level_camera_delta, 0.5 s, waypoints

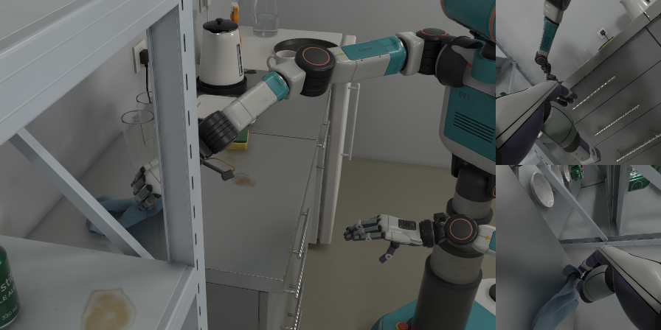R -219 693 978, -58 76 29, -51 -7 -86, 0, tips 17 53 115, 22 65 123, 4 49 120, -13 53 120, -28 56 107. L 295 856 1026, -59 80 14, 78 61 -18, 93, tips 15 10 122, 21 -103 119, 4 -105 123, -13 -106 119, -28 -102 98. Camera 1635, 0 52 85, 100 -1 0

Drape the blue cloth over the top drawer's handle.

R502488500499501500500t501504499i499484496m500501501r500501500l500501500 L499500501500500500500t500500500m500500500
